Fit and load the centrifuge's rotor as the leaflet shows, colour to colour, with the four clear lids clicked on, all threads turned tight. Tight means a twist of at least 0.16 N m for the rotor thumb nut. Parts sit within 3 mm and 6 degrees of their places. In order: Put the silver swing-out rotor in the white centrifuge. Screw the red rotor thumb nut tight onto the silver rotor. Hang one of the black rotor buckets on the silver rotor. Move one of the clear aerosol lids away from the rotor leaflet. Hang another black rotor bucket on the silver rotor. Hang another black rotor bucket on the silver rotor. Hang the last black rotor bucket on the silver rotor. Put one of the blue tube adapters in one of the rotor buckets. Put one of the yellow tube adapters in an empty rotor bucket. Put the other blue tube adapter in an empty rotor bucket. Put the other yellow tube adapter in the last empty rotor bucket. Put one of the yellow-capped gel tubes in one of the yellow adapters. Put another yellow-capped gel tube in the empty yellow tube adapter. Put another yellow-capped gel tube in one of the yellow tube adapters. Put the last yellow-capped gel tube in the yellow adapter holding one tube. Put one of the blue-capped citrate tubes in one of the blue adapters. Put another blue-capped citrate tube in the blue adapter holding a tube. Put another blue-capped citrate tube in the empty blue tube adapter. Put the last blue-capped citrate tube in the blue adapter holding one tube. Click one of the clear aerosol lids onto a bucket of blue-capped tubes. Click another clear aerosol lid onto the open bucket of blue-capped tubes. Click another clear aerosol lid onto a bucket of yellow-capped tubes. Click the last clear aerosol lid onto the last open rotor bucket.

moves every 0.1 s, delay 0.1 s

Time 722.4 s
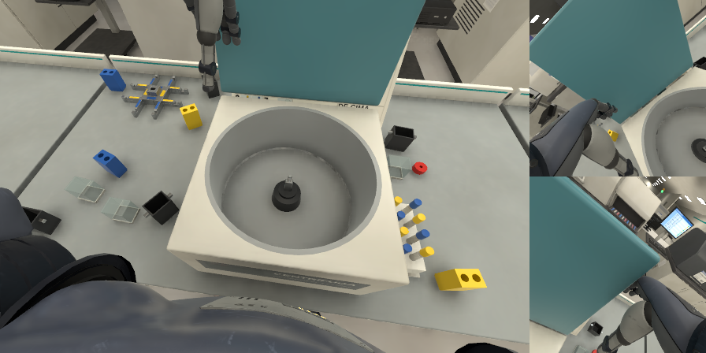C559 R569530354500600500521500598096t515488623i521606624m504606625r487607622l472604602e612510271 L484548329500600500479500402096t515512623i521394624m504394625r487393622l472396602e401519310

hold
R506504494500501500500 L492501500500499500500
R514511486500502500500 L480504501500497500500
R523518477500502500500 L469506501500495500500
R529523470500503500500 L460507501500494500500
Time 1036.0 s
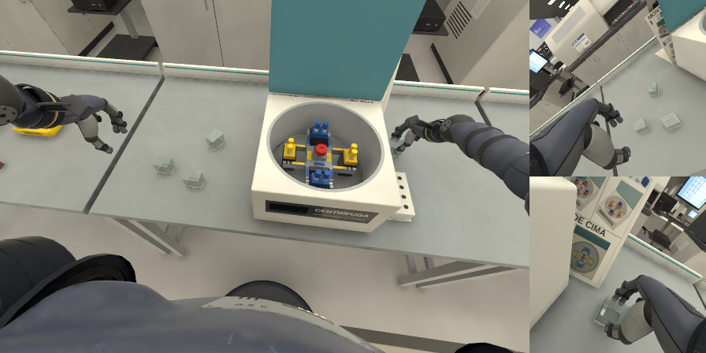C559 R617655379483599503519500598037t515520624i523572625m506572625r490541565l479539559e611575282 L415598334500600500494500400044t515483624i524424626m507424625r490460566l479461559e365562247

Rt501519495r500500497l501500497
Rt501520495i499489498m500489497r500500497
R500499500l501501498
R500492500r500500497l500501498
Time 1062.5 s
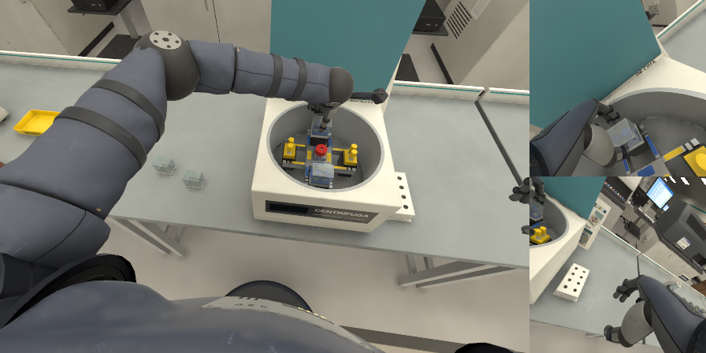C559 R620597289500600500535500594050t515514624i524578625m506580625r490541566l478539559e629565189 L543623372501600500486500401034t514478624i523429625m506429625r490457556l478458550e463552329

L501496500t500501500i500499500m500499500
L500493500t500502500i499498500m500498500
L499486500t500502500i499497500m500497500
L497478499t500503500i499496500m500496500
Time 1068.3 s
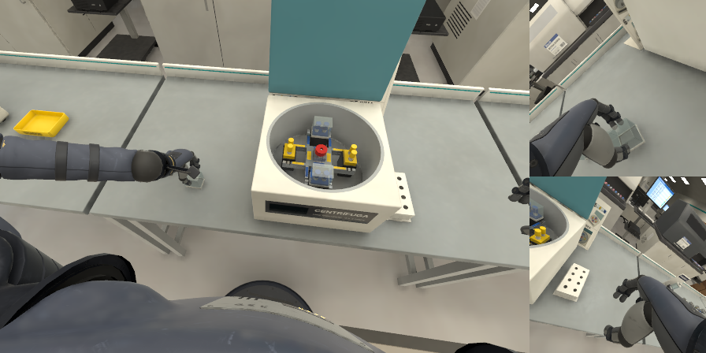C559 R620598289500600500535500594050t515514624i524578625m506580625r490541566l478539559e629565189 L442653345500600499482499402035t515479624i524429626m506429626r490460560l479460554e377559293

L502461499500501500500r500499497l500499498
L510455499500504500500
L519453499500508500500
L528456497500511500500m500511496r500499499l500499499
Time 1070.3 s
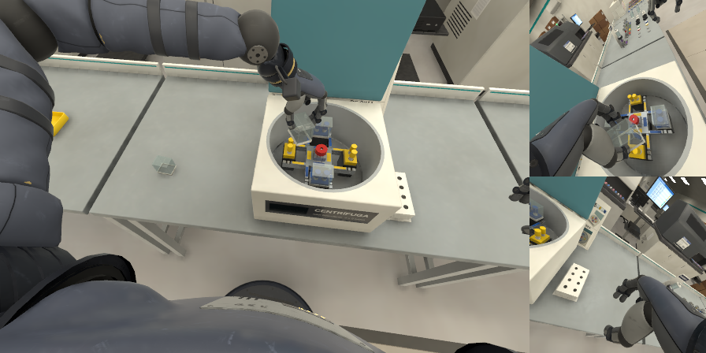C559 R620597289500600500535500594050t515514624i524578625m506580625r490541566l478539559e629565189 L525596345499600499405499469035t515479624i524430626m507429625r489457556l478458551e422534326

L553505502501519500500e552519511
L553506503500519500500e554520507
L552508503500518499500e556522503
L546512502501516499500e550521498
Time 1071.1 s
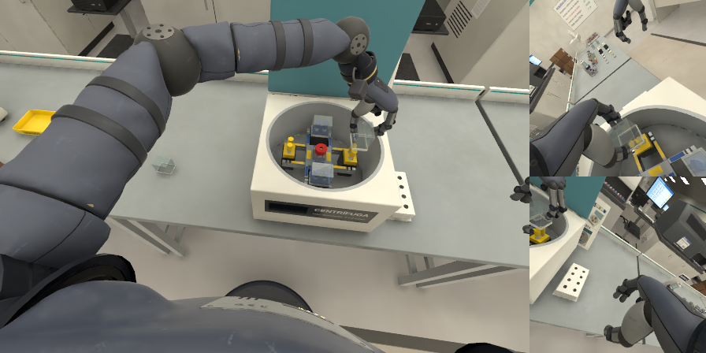C559 R620597289500600500535500593050t515514624i524578625m506580625r490541566l478539559e629565189 L563605347499600499401499514035t515479624i524430626m507429625r489457556l478458551e464550329

L498505501
L499501500
hold
hold
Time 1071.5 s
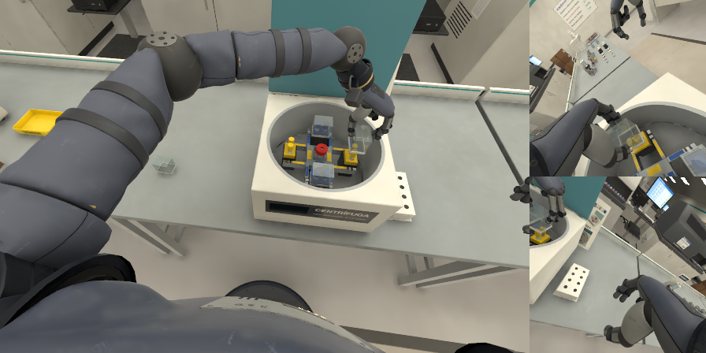C559 R620597289500600500535500593050t515514624i524578625m506580625r490541566l478539559e629565189 L563608347499600500401499513035t515479624i524430626m507429625r489457556l478458551e464552329

hold
hold
hold
L500501500
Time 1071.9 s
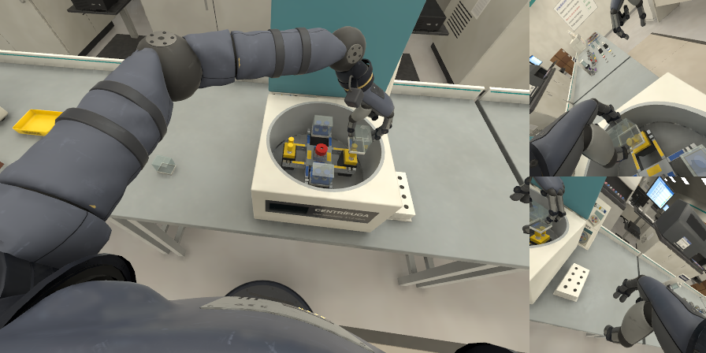C559 R620597289500600500535500593050t515514624i524578625m506580625r490541566l478539559e629565189 L563608347499600500401499513035t515479624i524430626m507429625r489457556l478458551e464552329

L501502500500500499500
L500503501500501499500
L500503501
L500504500
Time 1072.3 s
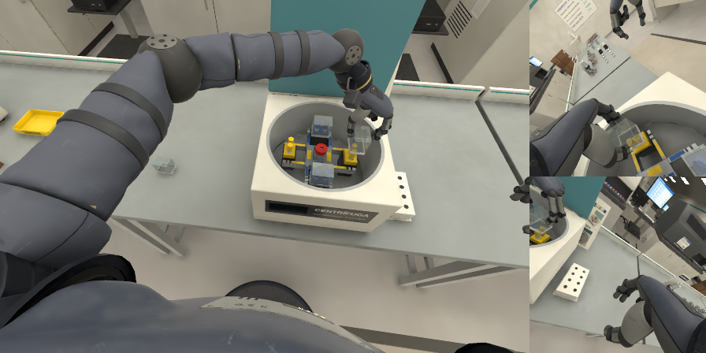C559 R620597289500600500535500594050t515514624i524578625m506580625r490541566l478539559e629565189 L563609347500600500401500514035t515479624i524430626m507429625r489457556l478458551e464554329

L500505500
L500505500
L500505500
L499506500
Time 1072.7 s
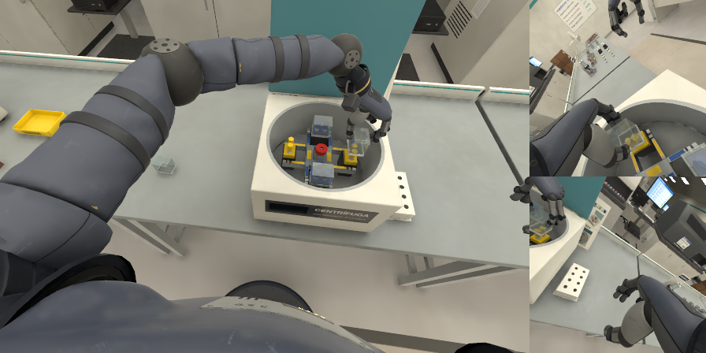C559 R620597289500600500535500593050t515514624i524578625m506580625r490541566l478539559e629565189 L563611347500600500401500514035t515479624i524430626m507429625r489457556l478458551e464555329

L499506500
L500505500t503479495i498512497
L500505500
L500505500
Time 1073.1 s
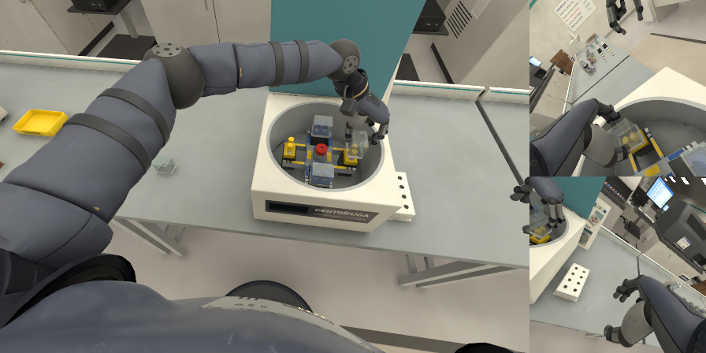C559 R620597289500600500535500593050t515514624i524578625m506580625r490541566l478539559e629565189 L563614347500600500401500514035t516479624i524429626m507430625r489457556l478458551e464556329

L500505500
L500506500
L500506500
L500506500
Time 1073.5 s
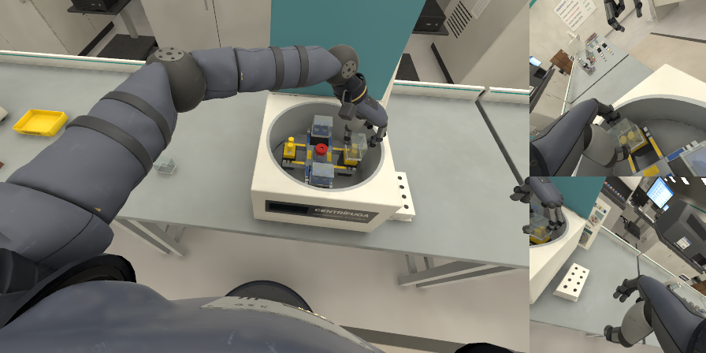C559 R620597289500600500535500593050t515514624i524578625m506580625r490541566l478539559e629565189 L563616347500600500401500514035t516479624i523429625m506430625r489457556l478458551e465558329

L499505500
L499505499
L500505499
L500506500
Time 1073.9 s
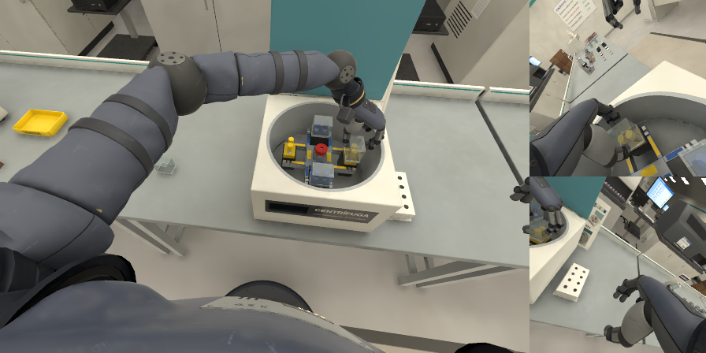C559 R620597289500600500535500594050t515514624i524578625m506580625r490541566l478539559e629565189 L563619347500600500401500514035t516479624i523429626m506430625r489457556l478458551e465559329

L500506500t501478494
L500505500e499500499
L500505500e500500499
L500504500e500502499
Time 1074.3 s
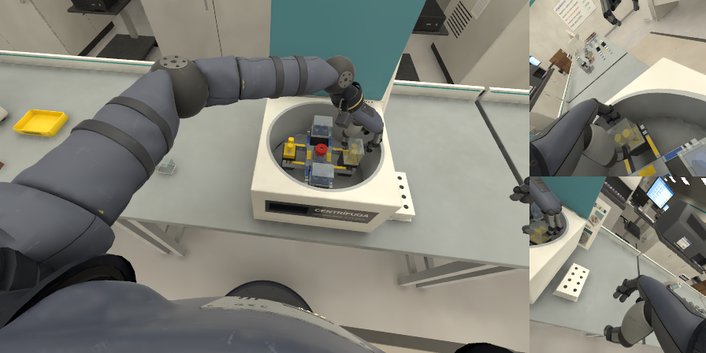C559 R620597289500600500535500594050t515514624i524578625m506580625r490541566l478539559e629565189 L563622347500600500401500514035t516479624i523429625m506430625r489457556l478458551e465561328

Le501500500
Lt501479495
hold
hold
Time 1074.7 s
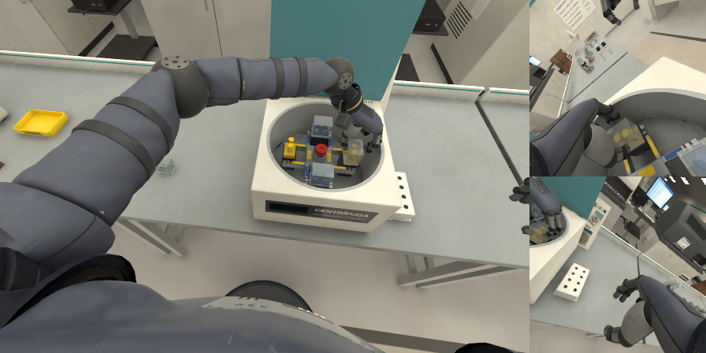C559 R620597289500600500535500593050t515514624i524578625m506580625r490541566l478539559e629565189 L563622347500600500401500514035t516479624i523430625m506430625r489457556l478458551e465561328

L499503500t501471492i499515496m499514495
L499506500t502469491i499516496
L499508500m500515494
L499510500
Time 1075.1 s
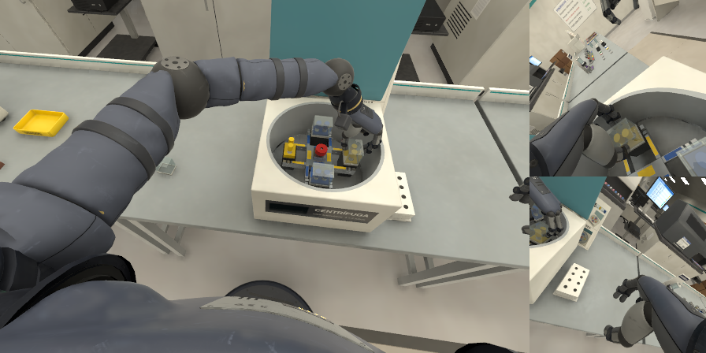C558 R620597289500600500535500594050t515514624i524578625m506580625r490541566l478539559e629565190 L563623348501600500401501514034t515479624i524430625m506430625r489457556l478458551e466561329

L499513500
L499514501
L499515500
L499516500
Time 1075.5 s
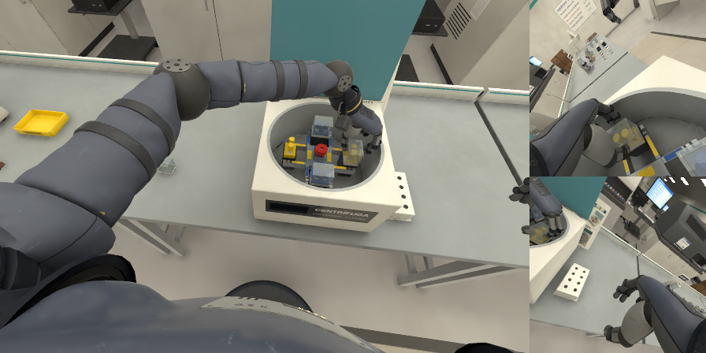C558 R620597290500600500535500594050t515514624i524578625m506580625r490541566l478539559e630565190 L563623348501600500401501514034t515479624i524430625m507430624r489457556l478458551e466562329

hold
hold
L499506501t501484496i499508498m499507498
L499498501t501500500i500501500m500501500
L499496501t500501500i500499500m500499500
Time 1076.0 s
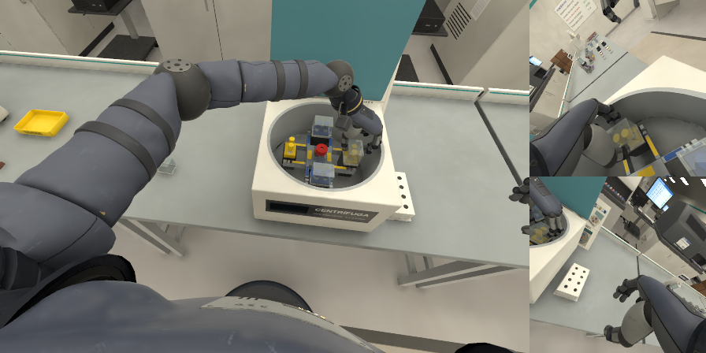C558 R620597290500600500535500593050t515514624i524578625m506580625r490541566l478539559e630565190 L563623348500600500401500514034t515480624i524430625m507430624r489457556l478458551e466562329

L499494500t500502500i500497500m500497500
L499486499t499502500i500496500m500496500
L497478499t500507500i500491500m500492500r500501502l500501501
L486476501500496499500t500508500i500489500m500490500r500501504l501502505e482481506
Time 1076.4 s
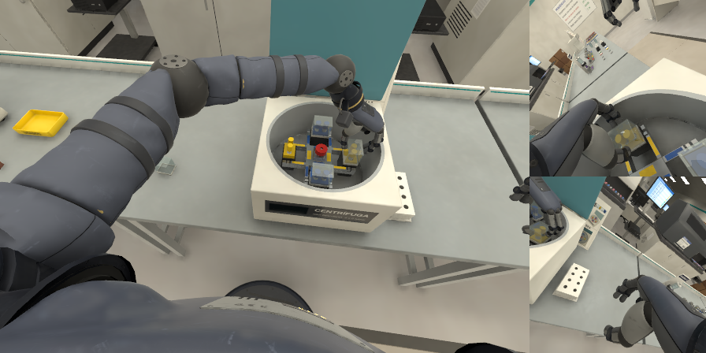C559 R620597289500600500535500593050t515514624i524578625m506580625r490541566l478539559e629565189 L563618347500600500401500514042t515483624i524426625m507426625r489457556l478458551e464558329

L473478504500491500500t500506500m499492500l500501503
L459482506500487500500r500501506l501502503
L451486506500484500500l501502503
L448488506499484500500m500499500r500501505e448479499
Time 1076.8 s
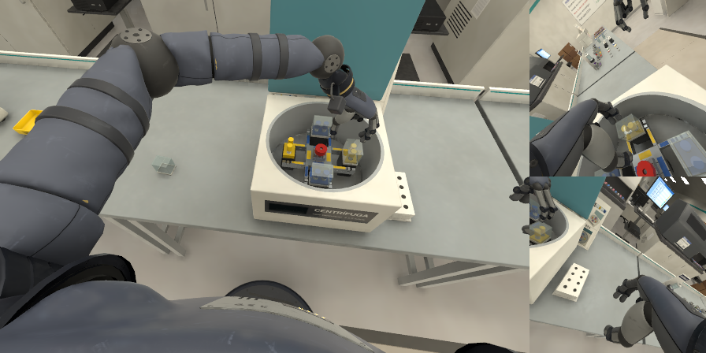C559 R620597289500600500535500594050t515514624i524578625m506580625r490541566l478539559e629565189 L552610349501600500400501502058t515490624i524417625m506417625r490459561l478460555e451551331

L448491505499484500500r500500502e451478495
L448494505500484500500r500500502l500500501
L448497505500485500500l500500501
L447500506499486501500
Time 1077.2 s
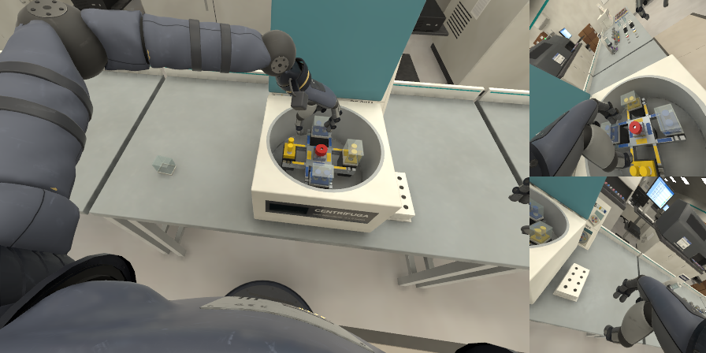C559 R620598289500600500535500594050t515514624i524578625m506580625r490541566l478539559e629565189 L529606351501600501403501477059t515491624i524416625m506416625r490460565l479462558e429542329

L447503505499486501500l501499501e456494483
L448504505500487501500
L448504505500487500500
L448506504500487500500
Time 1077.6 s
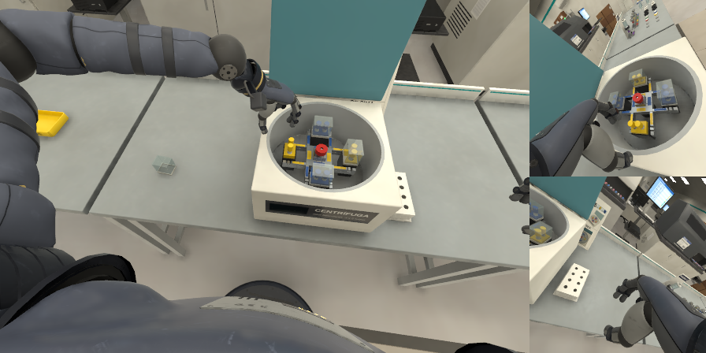C559 R620597289500600500535500594050t515514624i524578625m506580625r490541566l478539559e629565189 L506607353501600500410501457059t515491624i524416625m506416625r490460566l479461559e409540322

L448508504500488501500e462503474
L448509504499488501500e467503474
L449509504499488500500e467506471
L448511504500488500500e470508470
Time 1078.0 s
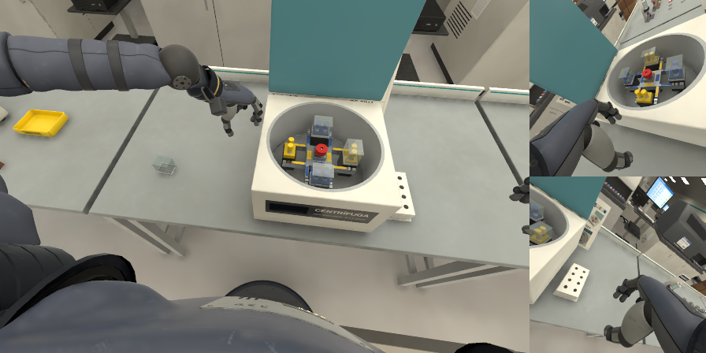C559 R620597289500600500535500594050t515514624i524578625m506580625r490541566l478539559e629565189 L483610355501600500420501440059t515491624i524416625m506416625r490460566l479461559e392543310

L448511504500488501500
L449511504500487501500
L449513504500487500500
L449514503500487500500
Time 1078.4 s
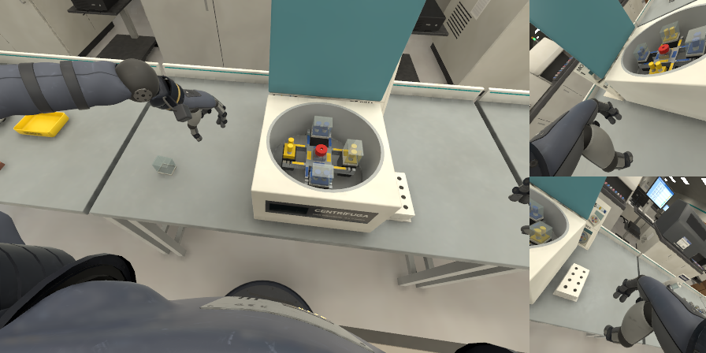C559 R620598289500600500535500594050t515514624i524578625m506580625r490541566l478539559e629565189 L460615357500600500433501426059t515491624i524416625m506416625r490460566l479461559e379547296

L449515503500486501500
L450516503500485501500
L451519503500484500500
L452521503500484500500
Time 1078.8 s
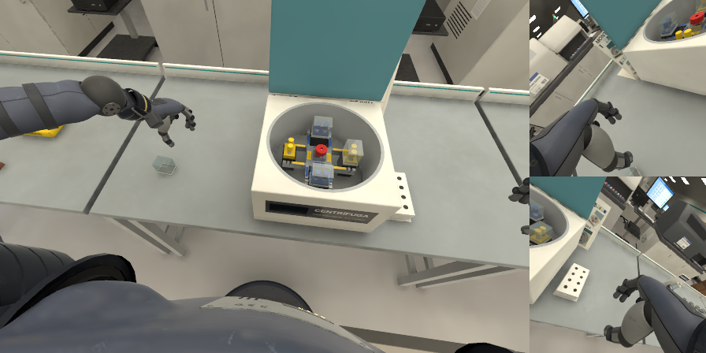C559 R620598289500600500535500594050t515514624i524578625m506580625r490541566l478539559e629565189 L438622359500600500450500414059t515491624i524416625m506416625r490460566l479461559e371550283

L454523502500484500500
L462526502500486501500
L471527501500490501500
L485525501500495500500
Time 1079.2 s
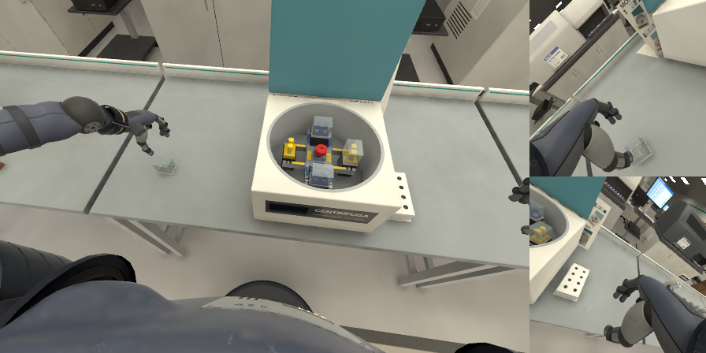C559 R620598289500600500535500594050t515514624i524578625m506580625r490541566l478539559e629565189 L419632360500600500471500404059t515491624i524416625m506416625r490460566l479461559e368552276

L495522500
L500513500
L501505500
L501501500
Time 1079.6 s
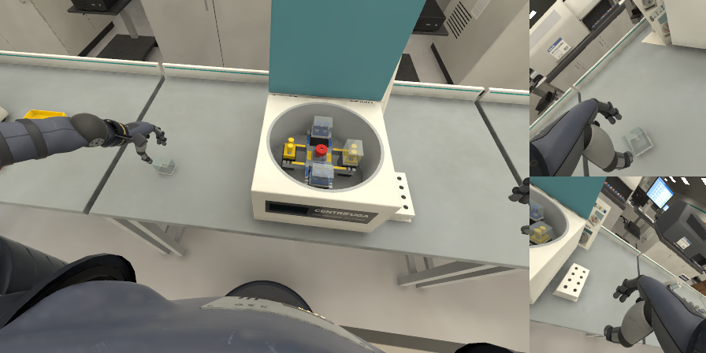C559 R620598289500600500535500593050t515514624i524578625m506580625r490541566l478539559e629565189 L414641360500600500475500403059t515491624i524416625m506416625r490460566l479461559e369553278

hold
hold
L500512499500499501500
L500523498
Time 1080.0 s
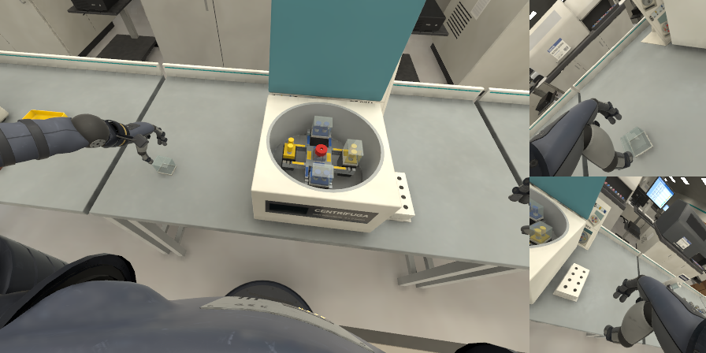C559 R620598289500600500535500593050t515514624i524578625m506580625r490541566l478539559e629565189 L415641360500600500476500403059t515491624i524416625m506416625r490460566l479461559e369553278

L500525498e505502514
L500521499e505501511
L500516500500500500500
L500513499
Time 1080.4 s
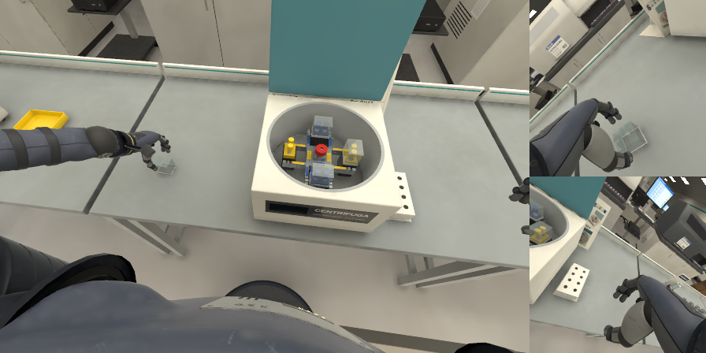C559 R620597289500600500535500593050t515514624i524578625m506580625r490541566l478539559e629565189 L415651359500600500476500403059t515491624i524416625m506416625r490460566l479461559e371554283

L500507500
L500503500
L500501500
hold
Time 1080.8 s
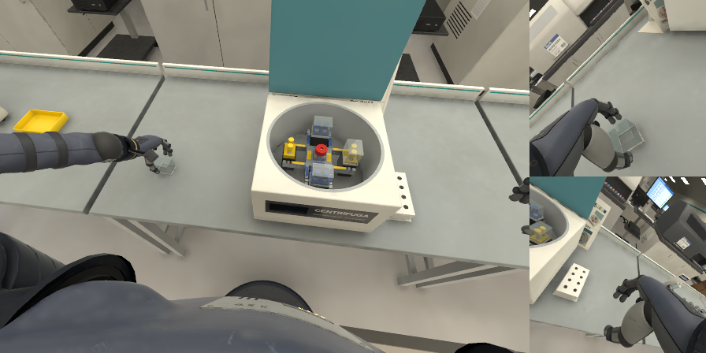C559 R620597289500600500535500594050t515514624i524578625m506580625r490541566l478539559e629565189 L415655359500600500476500403059t515491624i524416625m506416625r490460566l479461559e372556285

hold
L499501500t500495500i499504500m500504500
L499502500t500488500i499512500m500512500
L500502500t500488500i500512500
Lt500489500i500512500m500511500
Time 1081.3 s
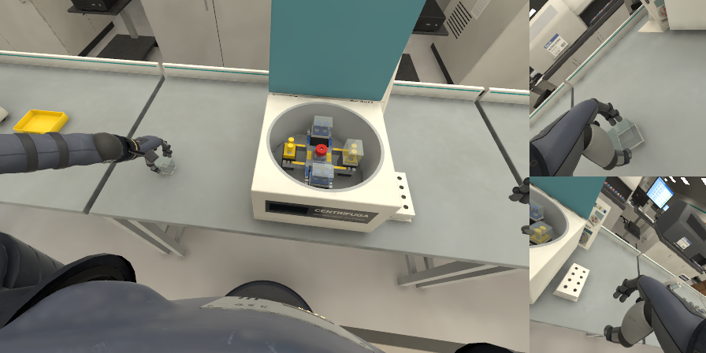C559 R620597289500600500535500594050t515514624i524578625m506580625r490541566l478539559e629565189 L414655359500600500476500403044t515483624i523424626m506424625r490460566l479461559e372556285

Lt500491500i500505500m500504500
Lt500497499i500502499m500500499
Lt501489497i499505498m500504498r500500497l500500498
Lt502481495i499509497m500508497
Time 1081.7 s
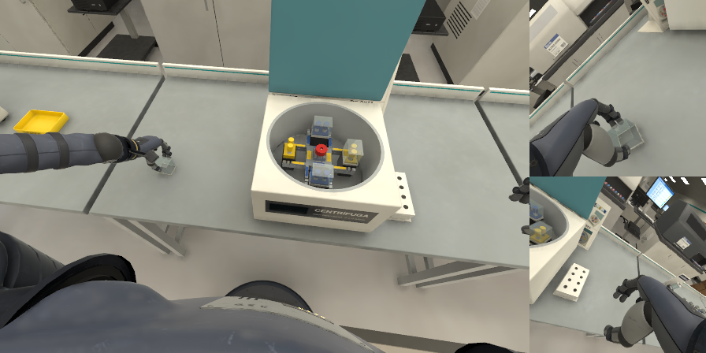C559 R620597289500600500535500594050t515514624i524578625m506580625r490541566l478539559e629565189 L414655359499600500476500403037t515480625i524428625m506427625r490460566l479461559e372556285

Lt502480495i499510498m499509498r500500497l501500497
Lt502480495i499512498m499511497r500500497
L500498500t502480495r500500497l501499498
L500491500500500499500r500500497l500500498
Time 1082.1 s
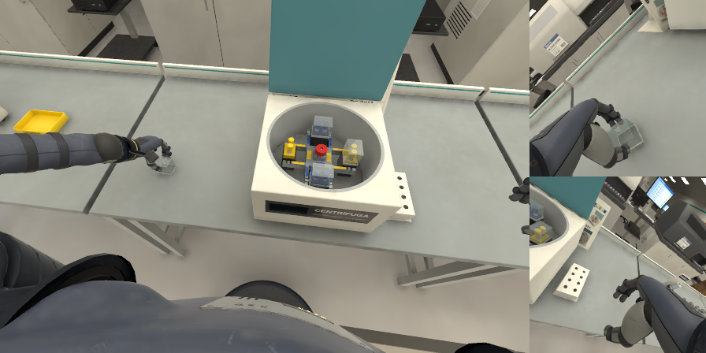C559 R620597289500600500535500594050t515514624i524578625m506580625r490541566l478539559e629565189 L414655359499600500476500403035t515479624i524429625m506429625r490460562l479461556e372556285

L500482500r500500497l500500498
L502473499500501500500
L508465498500504500500t502479495r500499497l500499498
L517460495500509500500
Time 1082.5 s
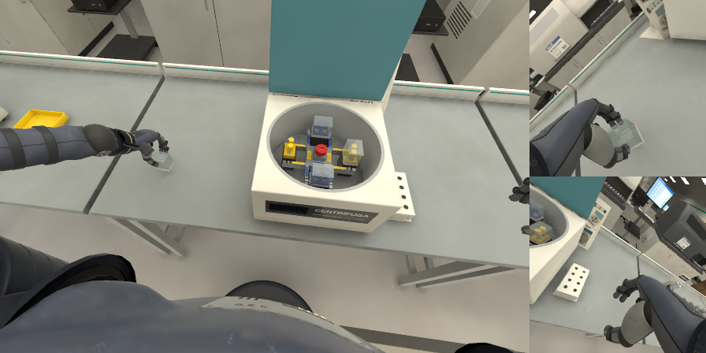C559 R620597289500600500535500593050t515514624i524578625m506580625r490541566l478539559e629565189 L415646359500600500475500403035t515479624i524429625m506429625r490460559l479460553e371554282

L526459493499514500500
L532461492499517500500r500499499l500499499
L534463492500518500500
L534465492500518500500
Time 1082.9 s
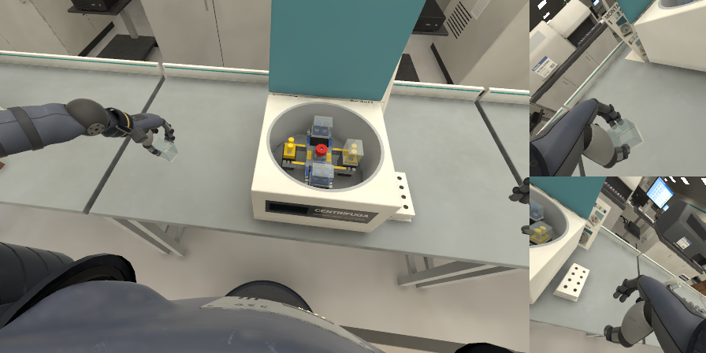C559 R620597289500600500535500593050t515514624i524578625m506580625r490541566l478539559e629565189 L427629356500600500455500411035t515479624i524429625m506429625r490459557l478459552e369552277

L535466492500518500500r500499499l500499499
L538468494500518500500
L540469495500518500500e509490520
L541471497500518500500e512487524
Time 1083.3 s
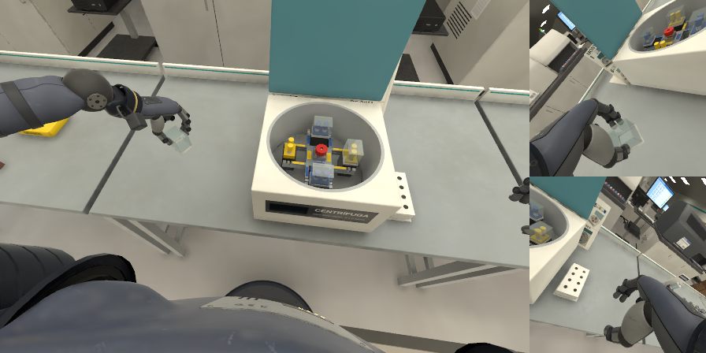C559 R620597289500600500535500594050t515514624i524578625m506580625r490541566l478539559e629565189 L443614353500600500433500426035t515479624i524429625m506429625r490458556l478458551e370550280

L543472499500517500500e515487529
L545475500499517500500e520486533
L547479501499517499500e524485535
L549483502500517499500e527487535
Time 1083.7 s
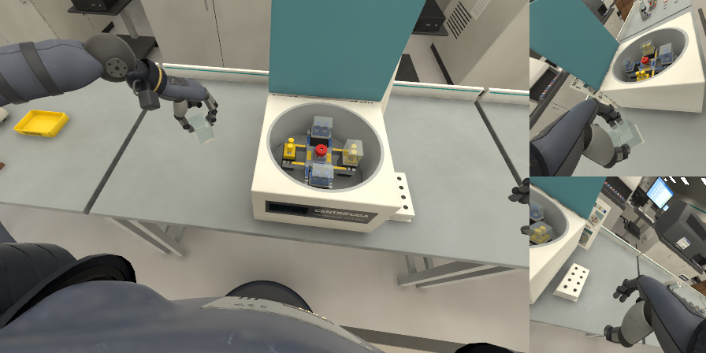C559 R620598289500600500536500593050t515514624i524578625m506580625r490541566l478539559e629565189 L462603352499600500415499447035t515479624i524429625m506429625r490458556l478458551e376544292

L550487502500517500500e531489536
L550492501500517500500e534492535
L551496501500518499500e537497534
L550500501500518499500e540499532
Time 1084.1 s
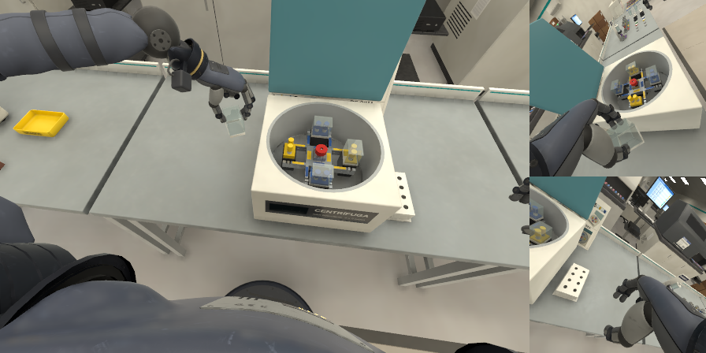C559 R620597289500600500535500594050t515514624i524578625m506580625r490541566l478539559e629565189 L484598353499600500404499471035t515479624i524429625m506429625r490458556l478458551e390539308

L549504501500518500500
L550506501501517500500
L549508500501517499500
L543511500500516499500
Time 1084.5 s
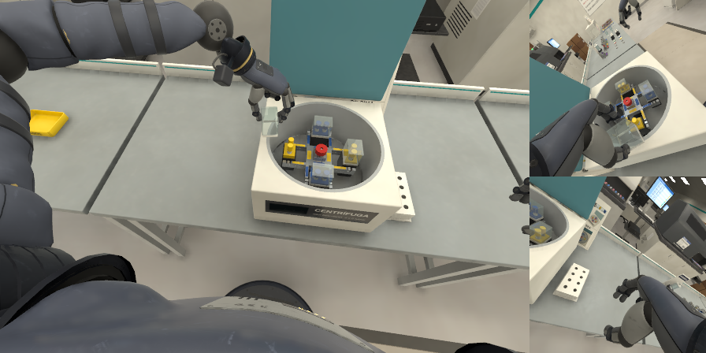C559 R620597289500600500535500593050t515514624i524578625m506580625r490541566l478539559e629565189 L506599353499600500400499498035t515479624i524429625m506429625r490458556l478458551e409540321

L535514500500513500500e538511515
L520517500500507500500e523508508
L506518500
L499513500
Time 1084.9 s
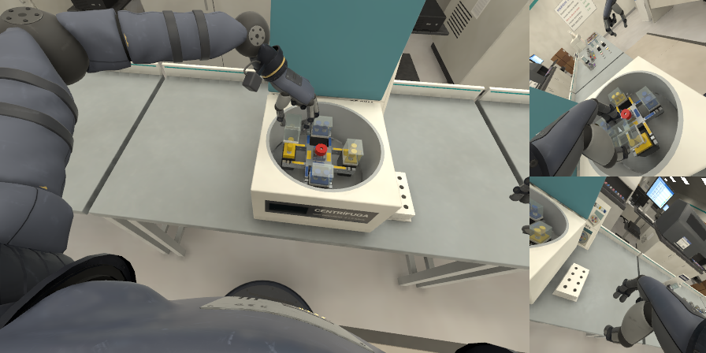C559 R620597289500600500535500593050t515514624i524578625m506580625r490541566l478539559e629565189 L519606353499600499401499514035t515479624i524429625m506429625r490458556l478458551e424544328

L498505500
hold
hold
hold
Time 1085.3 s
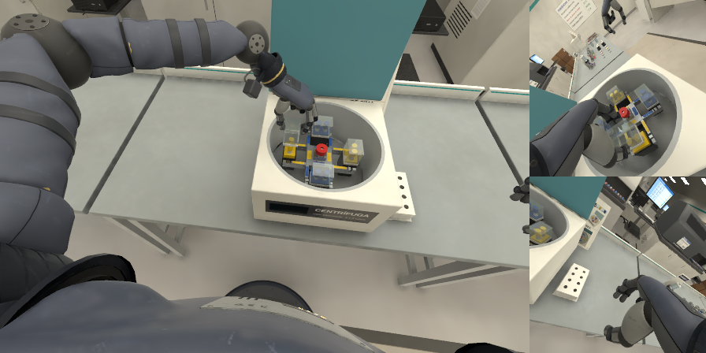C559 R620597289500600500535500593050t515514624i524578625m506580625r490541566l478539559e629565189 L519608353500600500401500513035t515479624i524429625m506429625r490458556l478458551e424546328

L500501500
L499502499
L499504499500501500500
L500504500
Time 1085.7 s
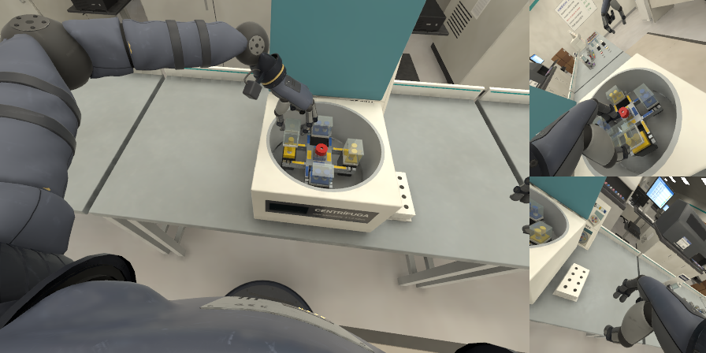C559 R620597289500600500535500594050t515514624i524578625m506580625r490541566l478539559e629565189 L519609353500600500401500514035t515479624i524429625m506429625r490458556l478458551e424547328

L500504500
L500505500
L500505500
L500505500
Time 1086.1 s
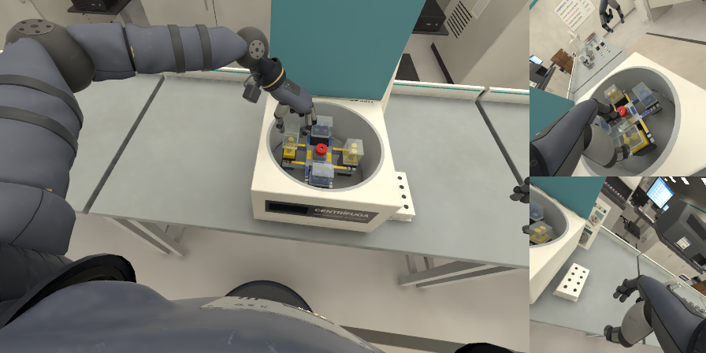C559 R620597289500600500535500594050t515514624i524578625m506580625r490541566l478539559e629565189 L519611353500600500401500514035t515479624i524429625m506429625r490458556l478458551e424548328

L500506500
L500506500
L500505500
L500505499
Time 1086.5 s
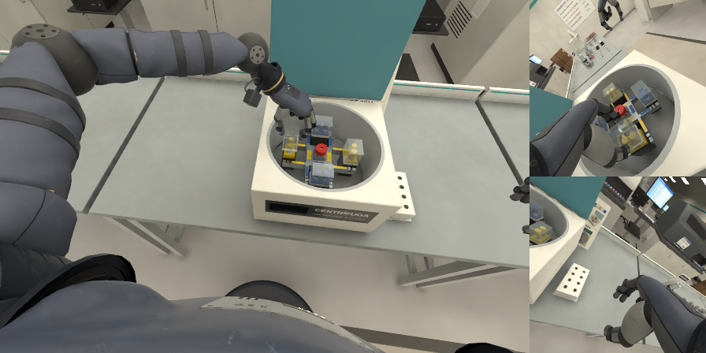C559 R620597289500600500535500594050t515514624i524578625m506580625r490541566l478539559e629565189 L519614353500600500401500514035t515479624i524429625m506429625r490458556l478458551e424550328

L499506499
L499506500
L500505500
L500505500
